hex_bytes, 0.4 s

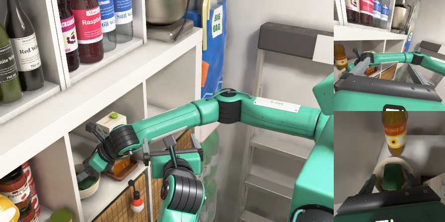R -290 820 984, -72 68 14, 21 2 98, 79. L -6 587 814, -13 7 99, 99 0 13, 110. Camera 914, -1 52 85, 100 2 0

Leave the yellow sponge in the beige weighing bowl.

5BC7824AB8AC7F27283DD8018047FE800800800000
